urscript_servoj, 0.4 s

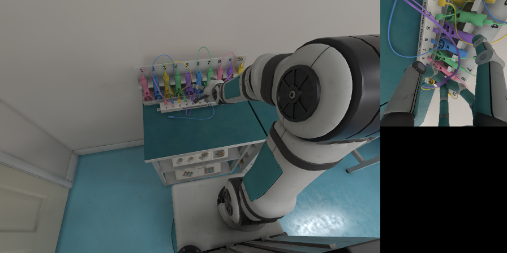R joints 4 1 139 2 -11 32, 590 -35 198, 78 -6 -63, 48 -59 65, 11, tips 0 -13 132, 89 -29 145, 8 11 132, -7 12 132, -89 -29 145. Torso joints 622. Base. Head -10 56. Camera 11 174 756, 55 -10 -83, -17 -99 0
servoj([0.0637, 0.0198, 2.4245, 0.0343, -0.1968, 0.5635])
rq_move(237)
set_thumb([0.000, -0.013, 0.132])
set_index([0.089, -0.029, 0.145])
set_middle([0.008, 0.011, 0.132])
set_ring([-0.007, 0.012, 0.132])
set_little([-0.089, -0.029, 0.145])
set_torso([0.622])
set_base([0.000, 0.000, 0.0000])
set_head([-0.1719, 0.9731])

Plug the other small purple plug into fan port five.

servoj([-0.0750, 0.2132, 2.4210, 0.1379, -0.7454, 1.0418])
rq_move(255)
set_thumb([0.000, -0.002, 0.124])
set_index([0.090, -0.029, 0.145])
set_middle([0.003, 0.002, 0.125])
set_ring([-0.004, 0.001, 0.124])
set_base([0.000, 0.000, -0.0003])
